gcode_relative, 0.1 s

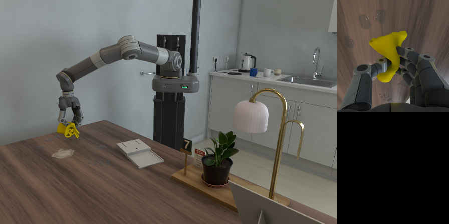R 325 -562 94, 0 0 -100, -73 68 0, 12, tips 0 -14 173, 30 14 176, 0 22 178, -30 13 176. Base. Camera 1709 11 616, -96 -1 -29, -2 100 3

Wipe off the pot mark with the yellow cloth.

G91 G1 X21.1 Y-8.2 Z-5.5 A0.0 B0.0 C0.0 S0.0
